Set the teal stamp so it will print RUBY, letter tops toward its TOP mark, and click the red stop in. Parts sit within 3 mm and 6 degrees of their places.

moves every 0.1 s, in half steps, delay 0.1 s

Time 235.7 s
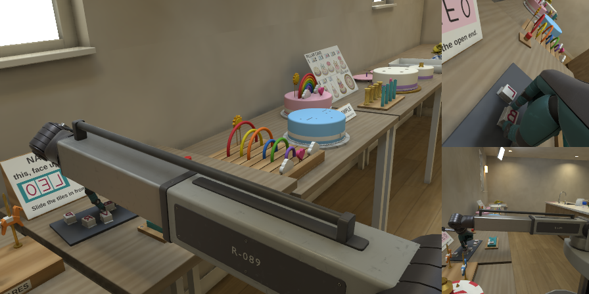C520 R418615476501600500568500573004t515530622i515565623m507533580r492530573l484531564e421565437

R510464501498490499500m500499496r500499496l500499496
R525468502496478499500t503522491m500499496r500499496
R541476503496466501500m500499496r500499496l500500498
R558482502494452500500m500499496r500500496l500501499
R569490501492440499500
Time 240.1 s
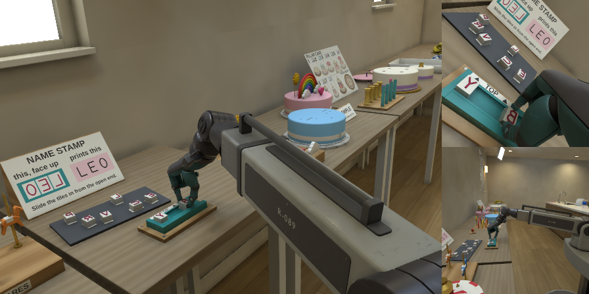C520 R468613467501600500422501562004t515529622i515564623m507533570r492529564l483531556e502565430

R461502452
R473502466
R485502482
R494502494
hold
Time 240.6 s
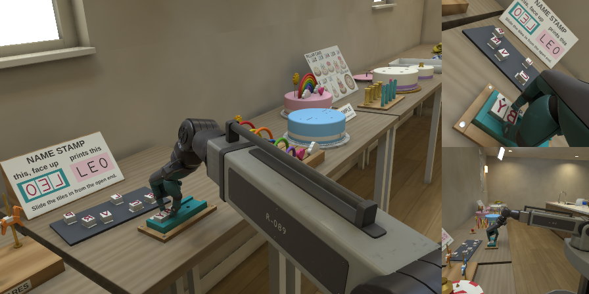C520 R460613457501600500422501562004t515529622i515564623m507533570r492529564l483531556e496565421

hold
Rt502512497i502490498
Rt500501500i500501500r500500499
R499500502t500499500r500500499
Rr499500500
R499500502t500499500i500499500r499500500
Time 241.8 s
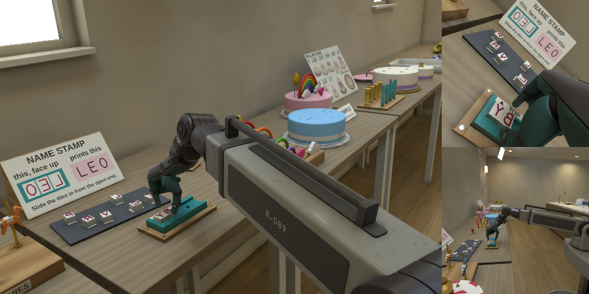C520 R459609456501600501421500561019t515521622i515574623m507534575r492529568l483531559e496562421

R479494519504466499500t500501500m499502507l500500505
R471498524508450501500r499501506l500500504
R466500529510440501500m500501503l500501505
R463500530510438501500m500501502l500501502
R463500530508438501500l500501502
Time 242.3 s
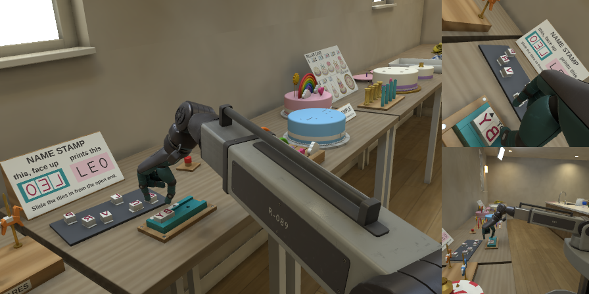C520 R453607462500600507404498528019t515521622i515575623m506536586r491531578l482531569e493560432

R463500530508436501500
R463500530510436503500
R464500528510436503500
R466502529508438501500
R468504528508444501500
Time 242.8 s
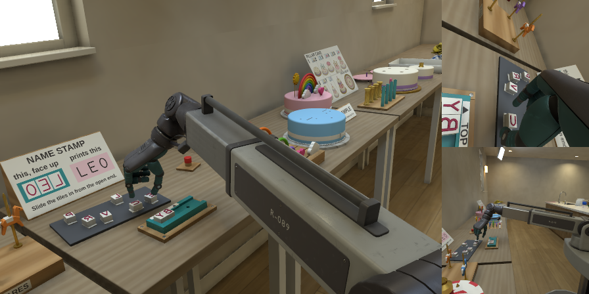C520 R442607470492599513405497468019t515521622i515574623m506536587r491531578l482532570e484560454

R471506524508452501500
R480508517506464500500
R488508511504476501500
R494506506
R497502503500498500500
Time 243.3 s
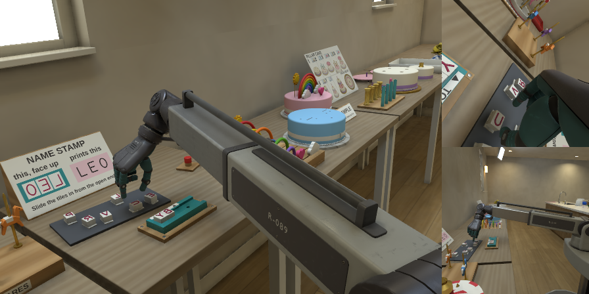C520 R436608475486598515425500434019t515521622i515574623m506536587r491531578l482532570e473560467

hold
hold
R504512499
R507526498501500498500
R504530499
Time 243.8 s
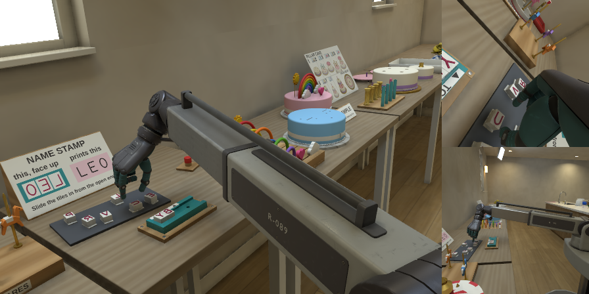C520 R436610475486598515427500432019t515521622i515574623m506536587r491531578l482532570e473561468

R502526501
R502520501
R500516500
hold
R499502502
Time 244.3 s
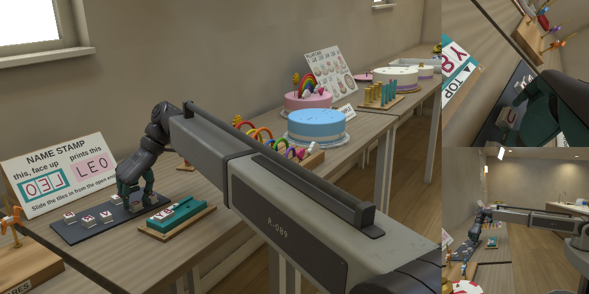C520 R436616475486598515427501432019t515521622i515574623m506536587r491531578l482532570e474567467

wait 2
Rt500501500
Rt500504500i500496500
hold
Rt500504500
Rt500504500i500496500
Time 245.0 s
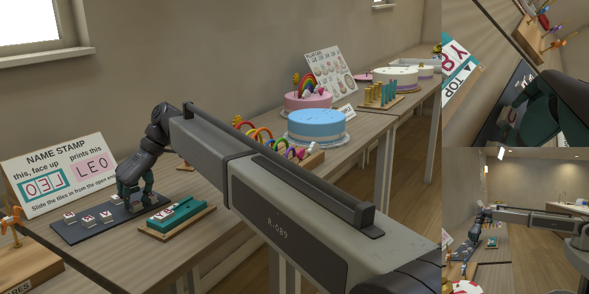C520 R436616475487598515427501432014t515524622i515571623m506536587r491531578l482532570e473567467

hold
Rt500503500i500496500
Rt500504500i500496499
Ri500495499
Rt500503499
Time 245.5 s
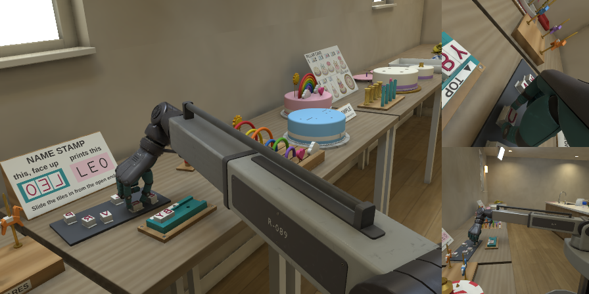C520 R436616475487598515427501432009t515528622i515567623m506536587r491531578l482532570e473567467

Rt501511496i502488498m500499497r500499497l501500498
Rt502520492i503480495m500498496r500499496l502499496
R500498500t502522492i504478494m500498496r500499496
R500488500i503478494m500498496r500499496l502499496
R499476502m500498496r500499496l501499496
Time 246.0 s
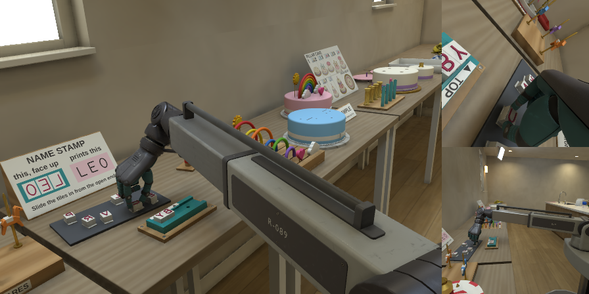C520 R436616475487598515427501432005t516530621i516565623m506535583r491530575l483531566e474567467

R502468501500504500500m501499496r500499496
R506464500501508498500m501499496r500499496l501499496
R516466501499520496500m500499496r500499496l501500497
R529474501499534496500m500499496r500499496l501500497
R540482498500550494500m500499496r500499496
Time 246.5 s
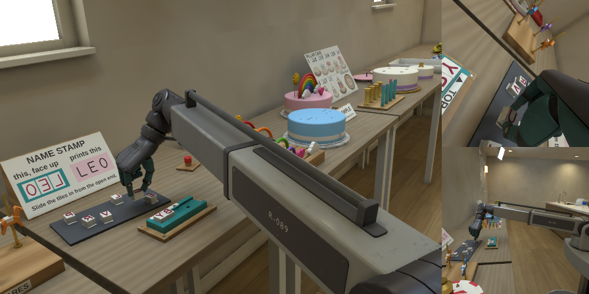C520 R439607475490598517419502441004t515529621i515565623m507533577r492528570l484530560e475559465

R549490499501560490500m500499496r500499496l500501498
R552496500501562490500
R552500500501564490500m500500497r500500497
R552500500501564490500
R552500500501564490500
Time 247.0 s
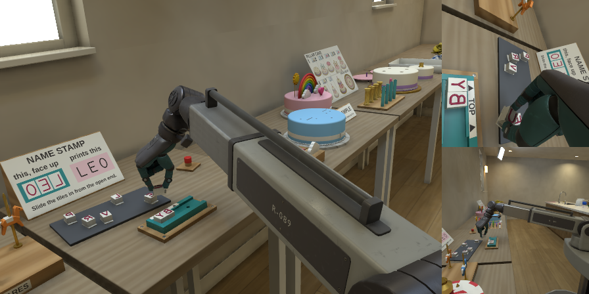C520 R453606475509598517401510494004t515529621i515565623m507532572r492528566l484531557e487556451

R552502502500564487500m500500498r500501498
R552502502500562487500
R547506503501558490500
R539512502501550492500
R529516501501536492500
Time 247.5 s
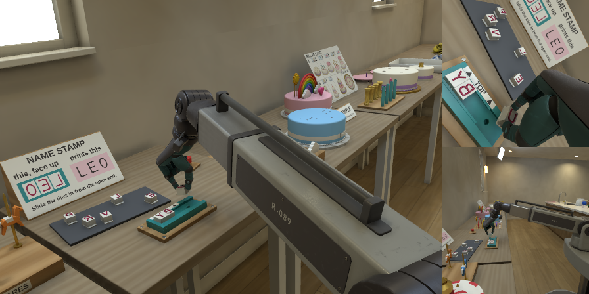C520 R468606474525596507415519549004t515529621i515565623m507532570r492528566l483531557e492555439

R518516502502522494500r500501497
R508512502501510498500
hold
hold
R500500500501500498500
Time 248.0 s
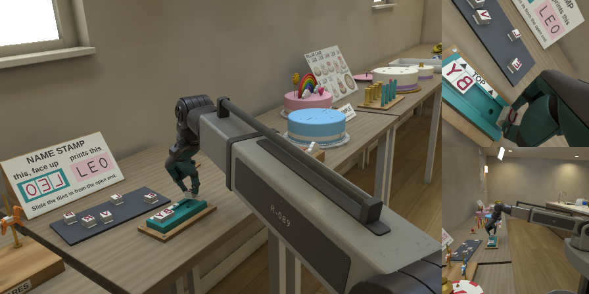C520 R472609474529596503424521561004t515529621i515565623m507532570r492529564l483531557e493558437

hold
hold
R501506498
R502512494501500498500
R501514496
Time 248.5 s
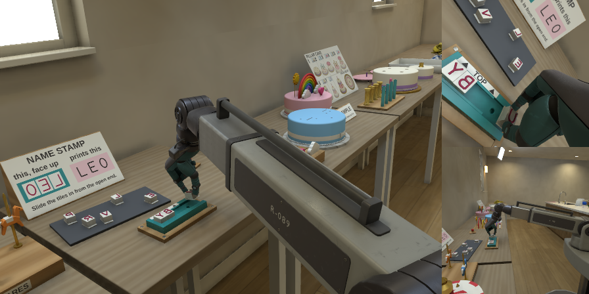C520 R472610474530595503424521561004t515529621i515565623m507532570r492529564l483531557e493558436

R500512500
R497506503
R494502504501502503500
R497504501507502511500
R501506496513500517500
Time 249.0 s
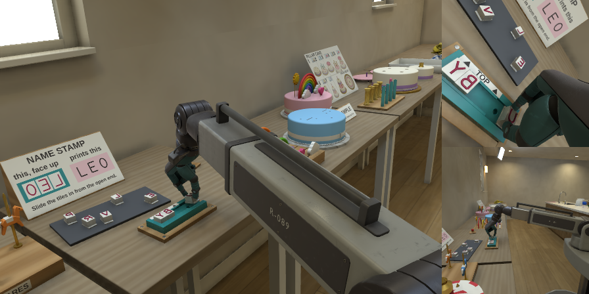C520 R472612474530595504424521562004t515529621i515565623m507532570r492529564l483531557e492560436

R504506495515500519500
R504506495513500517500
R499506491509500511500
R494504487504500506500
R487502483
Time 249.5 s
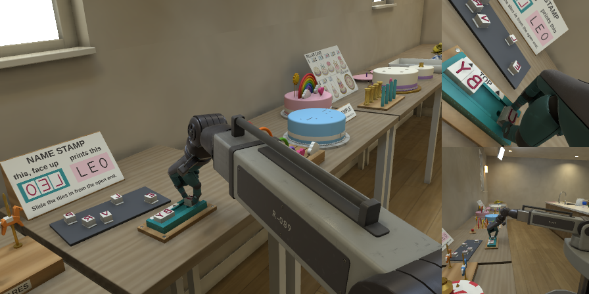C520 R472613472515598516423502563004t515529622i515565623m507532570r492529564l483531557e499565428

R483502480
R479502474
R474502469
R472502468500500500500
R474502471
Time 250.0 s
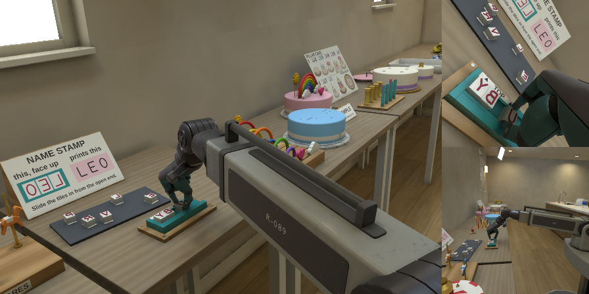C520 R467613466515598516423501563004t515529622i515565623m507532570r492529564l483531557e496565421

R481502479
R489502488
R496502494
R498502499
hold
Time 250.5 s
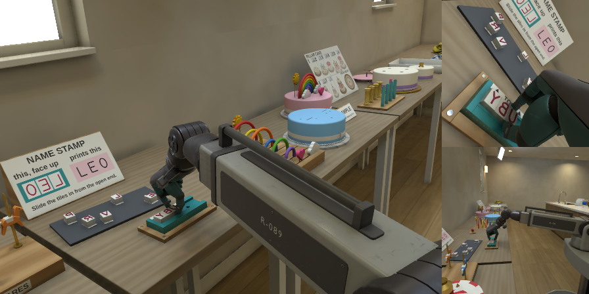C520 R462613460515598516423501563004t515529621i515565623m507532570r492529564l483531557e493565417

hold
Rt503516494i503484496r500500499l501500500
R500500500t501505498i501495499l501500500
Rt500499500i500501500r499500500l500500501
R497500501r499500500l500500501
Rt500499500r500500499
R499498502t500499500i500501500r500500499
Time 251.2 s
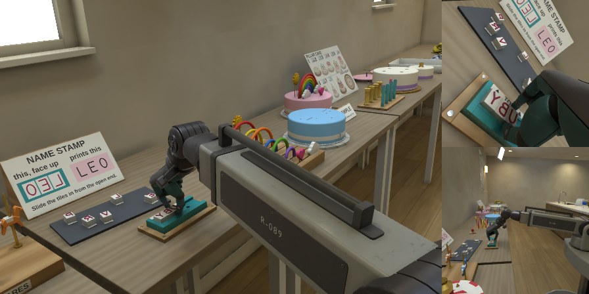C520 R462613460515598516423501563007t514528622i515567623m507532570r492529565l483531557e493565417

R499490502t501497500i500503500
R499482502t501493500i500507500m500500504r500500503l500500504
R496474501m500501507r500501507l500500505
R487472500497500501500t500496500m500500509r500501505l500501510
R468480502497500503500m499503510r499500503l500501506
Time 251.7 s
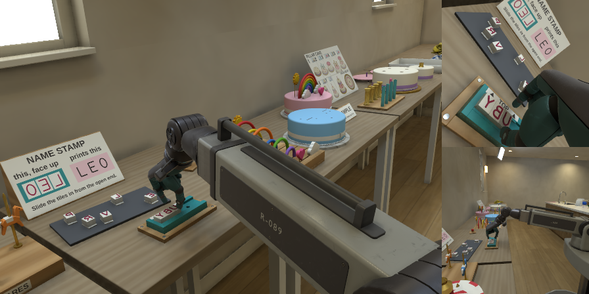C520 R462609460515598516423501563016t515522622i515573623m507532573r492529568l483531560e492562417

R447492502494500504500m499502506r499501503
R425500499492500506500m500502505r499501503l500500502
R408502500491500508500m500501503r500501503l500501502
R401500500491500508500m500501503r500501503l500501502
R402498498491500508500m500501503r500501503l500501502
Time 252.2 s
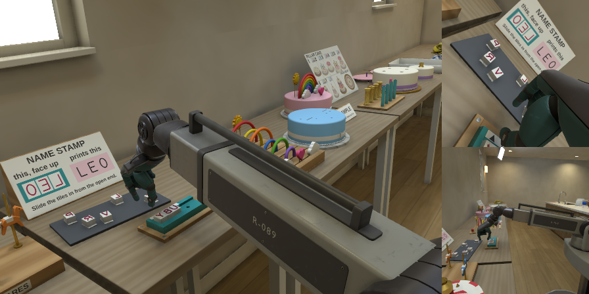C520 R442607460510599510423501564019t515520622i515574623m507535584r492530575l482532566e479559421

R402498498491500510500m500501502l500501502
R404500499491500510500m500501502l500500504
R414504500493500508500r500500501
R427506500494500506500l500500501
R446508499494500504500l500500501
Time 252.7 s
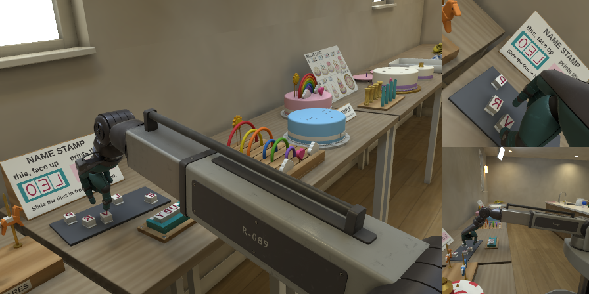C520 R417607459503600502423501564020t515520622i515574623m506536587r491531578l482532570e458559426

R464510501496500505500
R483506501
hold
hold
hold
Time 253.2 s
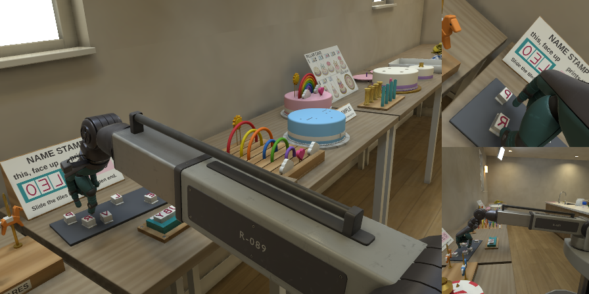C520 R410609459501600500423501564020t515520622i515574623m506536587r491531578l482532571e451560427

hold
hold
hold
R501500503
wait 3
R502512501
R502524501
R502528501
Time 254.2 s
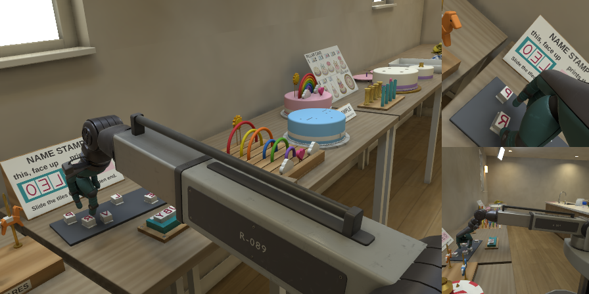C520 R410611459500600500423500564020t515520622i515574623m506536587r491531578l482532571e452561427

R502526501
R502522501
R501516503
hold
hold
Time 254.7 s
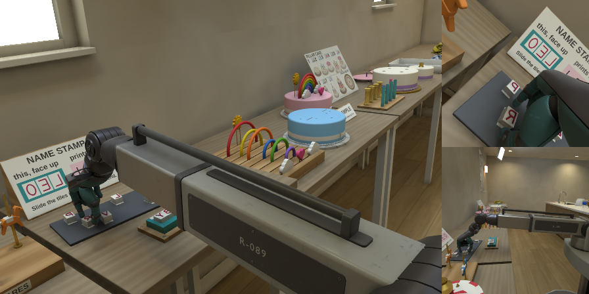C520 R411616459500600500423500564020t515520622i515574623m506536587r491531578l482532571e452567427

hold
Rt500503500i500499500
Rt500505500i500497500
hold
Rt500504500i500497500
Rt500503500
Rt500503500i500498500
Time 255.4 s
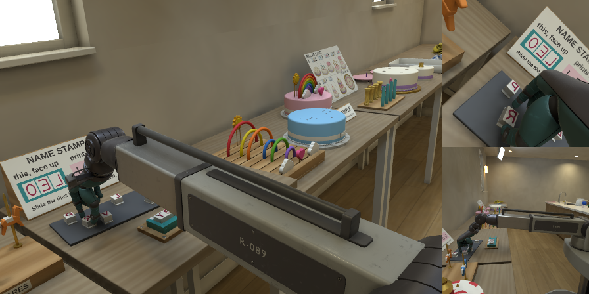C520 R411616459500600500423500564013t515526622i515571623m506536587r491531578l482532571e452567427

Rt500503500i500498500
Rt500503500i500498500
Rt500504500i500498500
Ri500497500
Rt500499500i500501500
Rt501507498i501492499m500500498r500499498l501500499
Rt501516494i502484496m500498496r500499496l502499496
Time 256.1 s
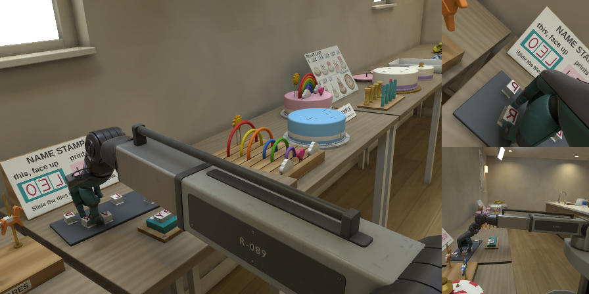C520 R411616459500600500423500564008t515529622i515569623m506536587r491531578l482532571e452567427

Rt502522491i503478494m500498496
R499494502t502521492m500498496r500499496l502499496
R499482502t503521492i503479494m500498496r500499496l502499496
R503470503m500498496r500499496l501499496
R507464504m500499496r500499496l501499496
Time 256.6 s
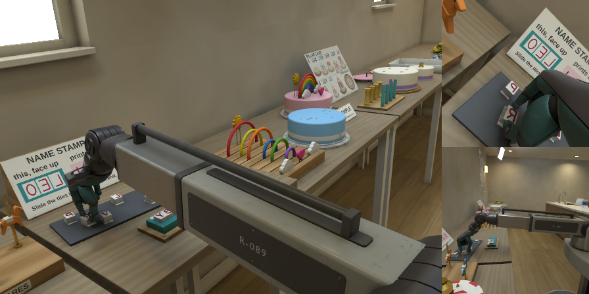C520 R411615459500600500423501564004t515531621i516567623m507534582r492530574l483531565e452565427

R521466507499500497500m500499496r500499496l501500497
R541470511497500497500m500499496r500499496l501500497
R563478518496500494500m500499496r500499496l500500498
R582488526494500494500m500499496r500499496l500500498
R592494527494500494500
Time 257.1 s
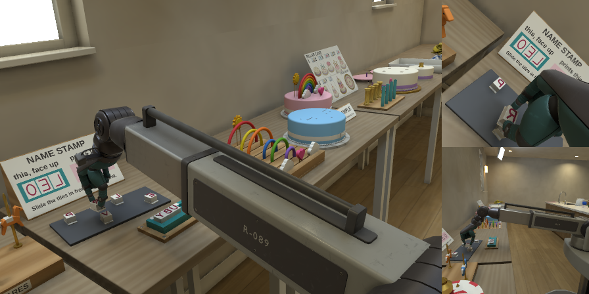C520 R420606461503600498423504564003t515531621i516567623m507532576r492528569l484530559e459558430

R596498529494500492500m500500497r500500496l500501499
R596500529494498492500
R596500529494498492500
R594500528492500491500m500501498r500501498l500501500
R594502528492500491500
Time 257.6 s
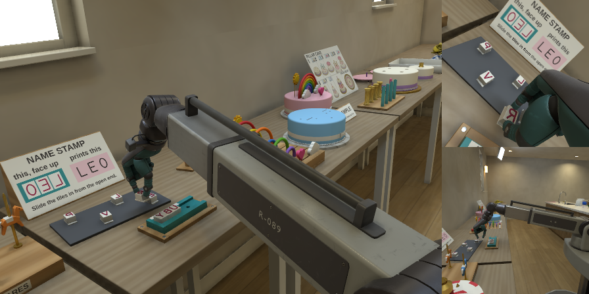C520 R443605468508599493423511563003t515531621i516567623m507532572r492528565l483531557e479555437

R588504526494500492500
R579508523496500492500
R562512518496498492500
R542516513
R524514510499500497500
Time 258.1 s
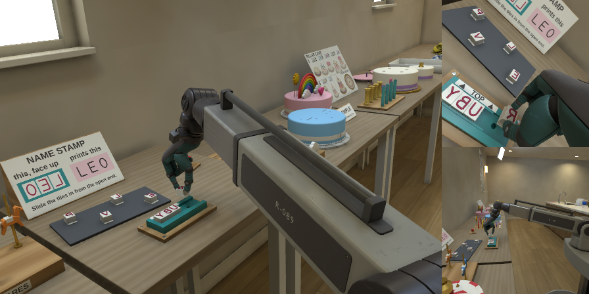C520 R467606474515598488424519562004t515531621i516567623m507533570r492529565l483531557e496556444

R510508503
hold
hold
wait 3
R497500501
hold
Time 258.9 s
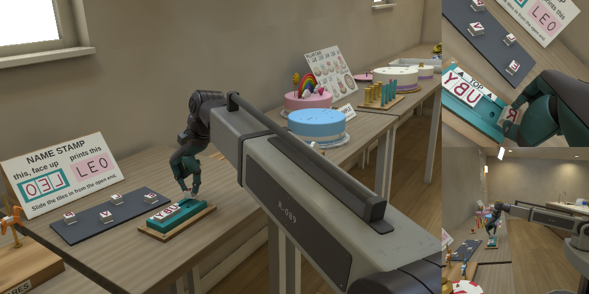C520 R472609475516598487424521561004t515531621i516567623m507533570r492529565l483531557e498557445

hold
hold
R504508495501502498500
R507514490503502499500
R504514493
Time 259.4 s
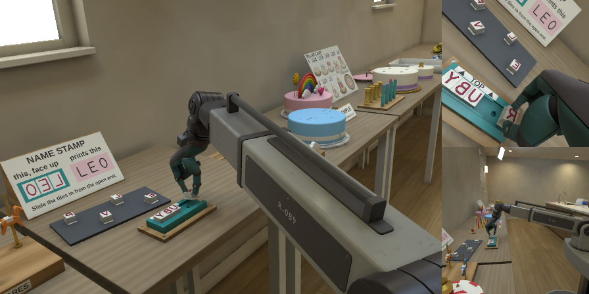C520 R473610474517598487424521562004t515531621i516567623m507533570r492529565l483531557e498557444

R500510500
R497508503
R496504505501500503500
R497504501508500509500
R501504496513500517500
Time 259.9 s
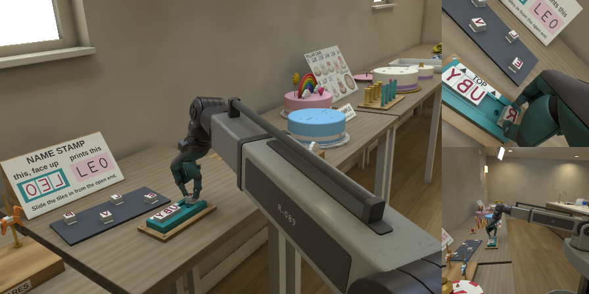C520 R472612474515598489424519562004t515531621i516566622m507533570r492529565l483531557e498560443

R504506495515500519500
R504508495513500517500
R499506491509500511500
R494504487504500506500
R487504483501500503500
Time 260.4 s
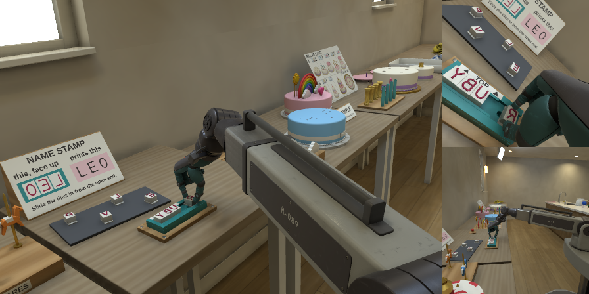C520 R472613472501600500423501563004t515531621i516566622m507533570r492529565l483531557e505565435

R481502479
R479502474
R478502472
R481502479
R487502488
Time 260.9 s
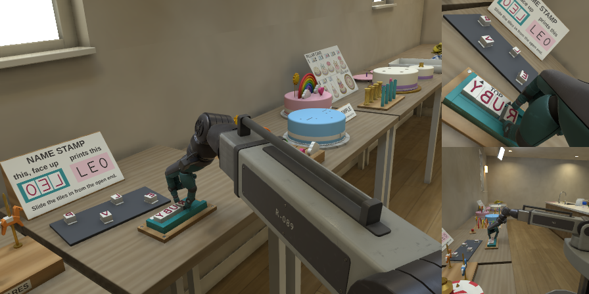C520 R467613466501600501423500563004t515531621i516566622m507533570r492529565l483531557e502565429

hold
hold
R499500502500500500500
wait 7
Rt504520492i503480495r500500498
Rt502510497i501491498r500500499
Rt500499500i500500499r500500501
Ri500501500r500500501
Rt500499500
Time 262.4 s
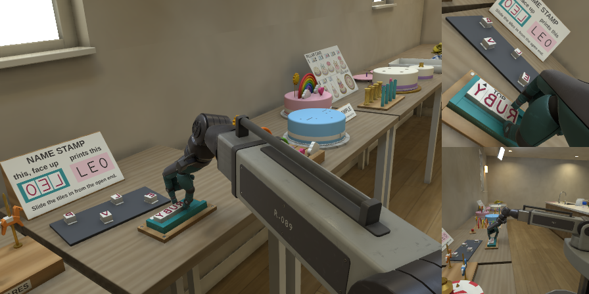C520 R467613465501600501423500563004t515531621i515567623m507533570r492529564l483531557e501565428

Rr500500499
Rt500499500i500501500
Rt500497500i500503500
Rt500496500
Rm500500503r500500502l500500502
Rt501496500i500501500m500502506r499500503l500500507
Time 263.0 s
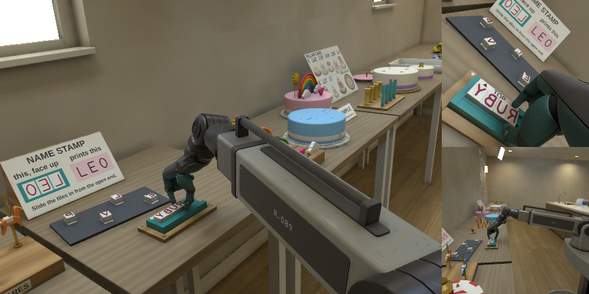C520 R466613465501600501423500563010t514527622i515571623m507533570r492529565l483531557e501565428

R500494500m500502508r499501509l500500506
R498486499m500500508l500500509
R497476501m499502509r500502506l500501505
R498470508t500499500m499502505r500501503l499501504
R498476527503500499500i500501500m500503504r500501503l500501502
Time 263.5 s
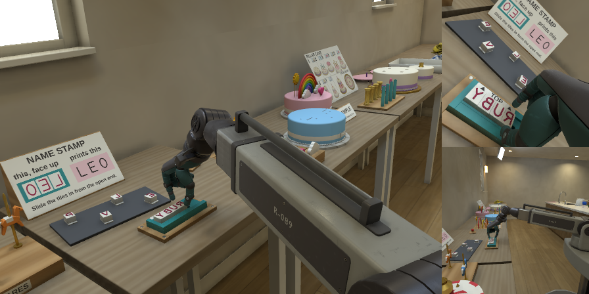C520 R466609465501600501423500563015t515523622i515572623m506534582r492530575l482532566e501562427

R496488551506500496500m500501503l500501504
R495496574509500492500
R493498594511500491500l500500502
R494500605511500491500m500500502l500500501
R493500607514500490500m500500501l500500501
